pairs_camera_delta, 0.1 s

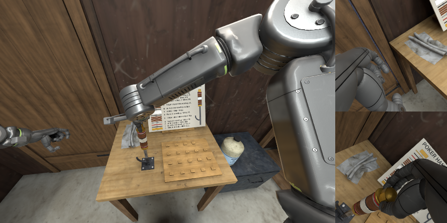R -110 62 444, -1 79 62, -26 -60 76, 19, tips 12 23 104, 20 54 106, 5 55 105, -8 35 48, -18 35 43. L -457 142 495, 34 75 57, -5 62 -78, 26, tips 13 -13 91, 13 -66 91, 6 -37 63, -8 -33 55, -18 -33 50. Base. Camera 622, 0 -78 -62

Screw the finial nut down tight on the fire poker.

R: position x=+0 y=+0 z=+0 rotation rx=+0.7 ry=+23.5 rz=+18.6 grip=-15 thumb thumb_x=+3 thumb_y=+19 thumb_z=-6 index index_x=-2 index_y=-10 index_z=-3 middle middle_x=-1 middle_y=-8 middle_z=-3 ring ring_x=-1 ring_y=+1 ring_z=-1 little little_x=+1 little_y=-1 little_z=+0 | L: position x=+0 y=+0 z=+0 grip=-1 thumb thumb_x=+0 thumb_y=-1 thumb_z=+0 index index_x=+0 index_y=+0 index_z=+0 middle middle_x=+0 middle_y=+0 middle_z=+0 ring ring_x=+0 ring_y=+0 ring_z=+0 little little_x=+0 little_y=+0 little_z=+0 | base forward=+0 left=+0 turn_left=+0.0
